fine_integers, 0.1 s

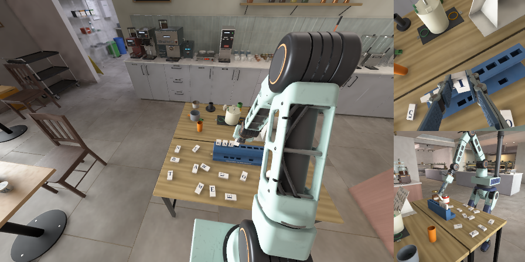R 582 -47 208, 57 -8 -82, -24 -97 -8, 31. Base. Camera 0 145 822, 70 9 -71, 13 -99 0
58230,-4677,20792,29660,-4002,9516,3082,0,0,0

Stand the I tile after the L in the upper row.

59304,-5949,19492,29816,-2558,11343,2123,4,-18,4
